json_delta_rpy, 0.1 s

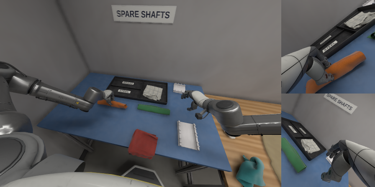R 547 -183 172, 31 12 -94, 87 35 34, 60, tips 12 13 134, 25 89 135, 7 89 136, -11 90 132. L 555 343 41, 4 0 -100, -100 1 -4, 14, tips 14 -26 135, 26 -55 136, 6 -57 138, -11 -58 130. Base. Head 12 46. Camera 135 18 633, 68 14 -72, 21 -98 0

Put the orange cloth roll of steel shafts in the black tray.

{"left": {"grip": 0.00}}
